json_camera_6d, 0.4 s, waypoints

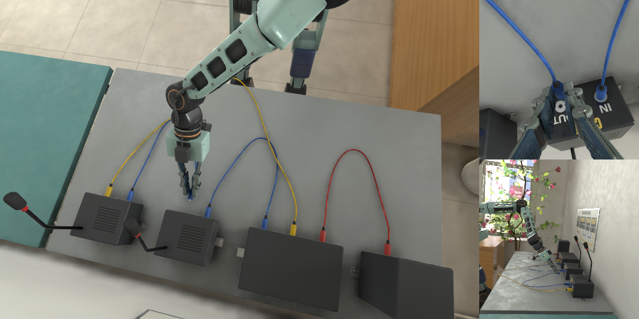R -141 84 721, -8 81 58, 98 18 -12, 14. Base. Camera 761, -6 -28 -96
{"arm": {"position": [-0.141, 0.084, 0.721], "rotation": [0.200, -0.555, 0.807, 0.977, 0.177, -0.120], "gripper": 0.014}, "base": [0.000, 0.000, 0.000]}

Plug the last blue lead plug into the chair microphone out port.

{"arm": {"position": [-0.152, 0.099, 0.717], "rotation": [0.200, -0.556, 0.807, 0.977, 0.176, -0.121], "gripper": 0.000}, "base": [0.000, 0.000, 0.000]}
